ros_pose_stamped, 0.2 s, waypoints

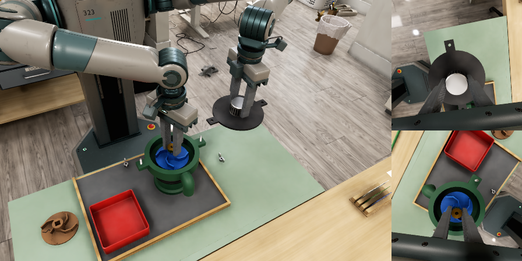R 639 -2 163, 0 0 -100, -92 -39 0, 26. L 624 227 214, 0 0 -100, 100 -5 0, 54. Base. Camera 1121 -231 781, -59 37 -72, 49 87 5
right_pose: {position: {x: 0.6392, y: -0.0024, z: 0.1627}, orientation: {x: 0.833, y: -0.553, z: 0.002, w: 0.000}}
right_gripper: {position: 0.0257}
left_pose: {position: {x: 0.6238, y: 0.2267, z: 0.2138}, orientation: {x: -0.724, y: -0.690, z: 0.002, w: 0.000}}
left_gripper: {position: 0.0535}
base: {forward: 0.0000, left: 0.0000, turn_left: 0.000}

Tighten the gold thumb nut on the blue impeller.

right_pose: {position: {x: 0.6395, y: -0.0012, z: 0.1638}, orientation: {x: 0.673, y: -0.740, z: 0.002, w: 0.001}}
right_gripper: {position: 0.0172}
left_pose: {position: {x: 0.6242, y: 0.2268, z: 0.2142}, orientation: {x: -0.724, y: -0.689, z: 0.001, w: -0.001}}
left_gripper: {position: 0.0438}
base: {forward: 0.0000, left: 0.0001, turn_left: 0.000}
